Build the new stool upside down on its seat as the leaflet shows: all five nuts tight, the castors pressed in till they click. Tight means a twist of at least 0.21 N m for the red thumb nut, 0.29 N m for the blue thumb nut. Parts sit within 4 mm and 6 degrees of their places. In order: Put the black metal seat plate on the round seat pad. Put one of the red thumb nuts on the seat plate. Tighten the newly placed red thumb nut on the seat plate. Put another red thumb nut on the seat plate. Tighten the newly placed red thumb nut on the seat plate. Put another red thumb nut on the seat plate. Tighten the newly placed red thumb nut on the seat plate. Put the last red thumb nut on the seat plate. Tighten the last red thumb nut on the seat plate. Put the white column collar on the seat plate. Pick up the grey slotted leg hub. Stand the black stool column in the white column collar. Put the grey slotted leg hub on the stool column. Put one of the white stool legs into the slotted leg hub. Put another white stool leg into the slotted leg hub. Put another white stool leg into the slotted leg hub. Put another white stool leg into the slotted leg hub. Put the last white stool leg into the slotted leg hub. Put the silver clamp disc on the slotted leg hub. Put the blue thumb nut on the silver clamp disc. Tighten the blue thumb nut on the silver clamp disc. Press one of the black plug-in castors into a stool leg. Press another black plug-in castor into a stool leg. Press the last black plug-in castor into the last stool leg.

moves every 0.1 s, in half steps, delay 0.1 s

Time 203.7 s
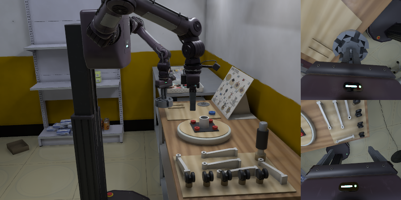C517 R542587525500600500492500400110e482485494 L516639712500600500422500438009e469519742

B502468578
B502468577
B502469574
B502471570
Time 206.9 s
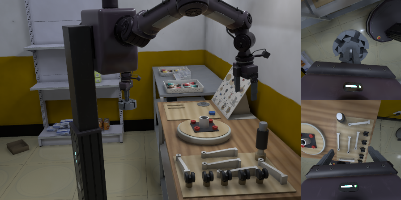C517 R595582532510599505522503403110e532488486 L458639706500600500467500406009e402519706

R507514439510516499500e476532468
R503520446508514500500
R500528455510512501500
R497536466513510501500e486550477
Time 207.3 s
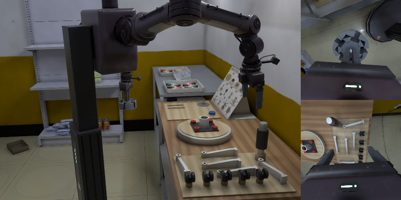C517 R597586520511599511510510401110e526495479 L458639706500600500467500406009e402519706

R493542479513506501500e489556480
R490546490513504504500e494556486
R492550503513502504500e503558494
R492552517511500506500e508562497
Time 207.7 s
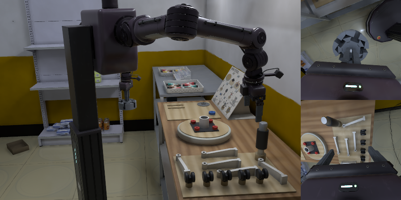C517 R596595516509597521505521402110e523506474 L458639706500600500467500406009e402519706

R492552531511496506500
R493554541511494506500e520562511 Le503500503
R493552550510492507500e524560518
R496548561509490508500e534552528
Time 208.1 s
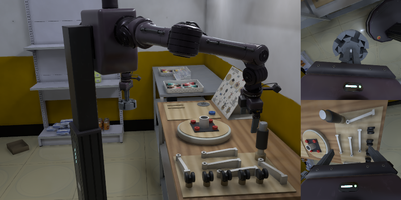C517 R595607523504595530507529405110e526519475 L458639706500600500467500406009e402520706

R495548562506488508500e541546535
R497538562503488506500e540536537
R496534561500486506500e541528541
R500526559497486506500e544520547
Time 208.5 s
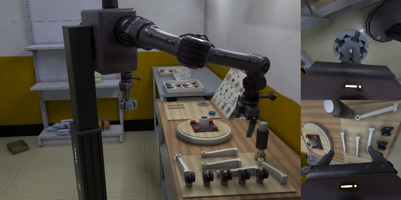C517 R595618537495594533514533407110e534529482 L458639706500600501467500406009e402519706

R506518554496484504500e550512552
R510510549493484501500e547504552
R514504542490484499500e544496552
R517498534489484497500e540490551
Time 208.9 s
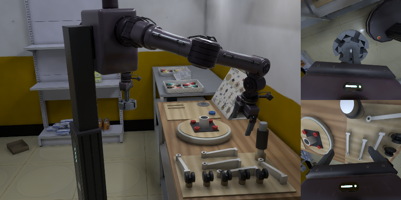C517 R597621549489595528525530408110e543531492 L458639706500600500467500406009e402520706

R521490527487486496500e536484549
R526486520487488493500e537480548
R528482514487488493500e533478547
R530478510487488493500e528478545
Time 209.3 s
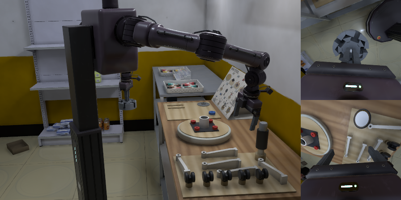C517 R602620555490598517536520409110e551527502 L458639706500600500467500406009e402519706

R530476507487490493500e519476541
R527474501489492492500e521476535
R527476498489494492500e514476531
R525476497489494492500e513480530
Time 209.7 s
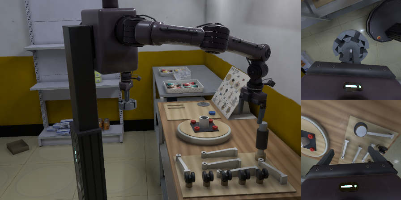C517 R609614556495600507543509410110e555522510 L458639706500600500467500406009e402519706

R521476496490496493500e513482527
R516482496493498496500e506486523
R511486497496498496500e504492516
R506490497e504494510
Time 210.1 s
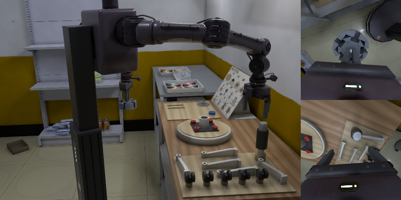C517 R614610556499600501546501411110e557518514 L458639706500600500467500406009e402520706

hold
R500498497
hold
hold
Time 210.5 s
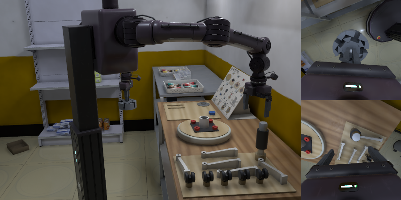C517 R615609556500600500546500411110e558517515 L458639706500600500467500406009e402520706

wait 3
R496498496
hold
R497498497
hold
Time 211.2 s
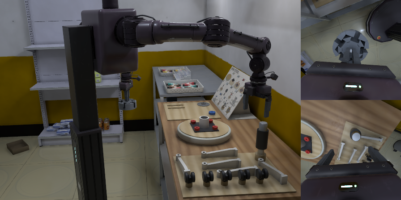C517 R614609556500600500546500411110e557517514 L458639706500600500467500406009e402520706

hold
R518516493499500499462
R538532490
R542534491
R537528491
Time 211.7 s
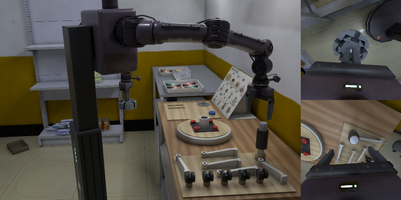C517 R619613555500600500546500411110e559519519 L458639706500600500467500406009e402520706

R521514493
R504502496
hold
hold
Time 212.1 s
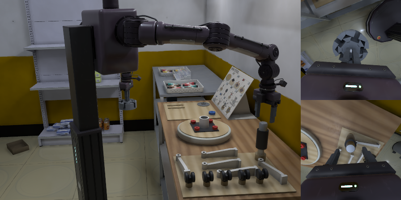C517 R624617554500600500546500411072e560521525 L458639706500600500467500406009e402520706

hold
hold
hold
hold
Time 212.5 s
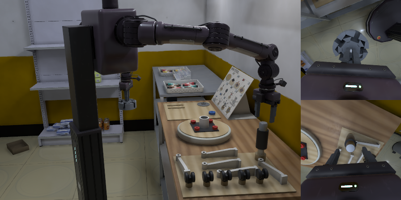C517 R624616554500600500546499411072e560521525 L458639706500600500467500406009e402520706

R497522497
R497546497
R497558497
R497560497
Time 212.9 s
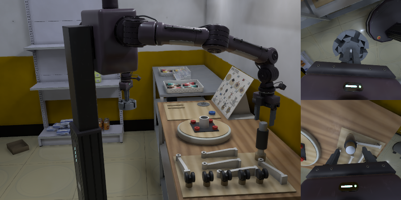C517 R624622554500600500546499411072e560524527 L458639706500600500467500406009e402520706

R496558499
R497554497
R497544497500500500500
R496530499
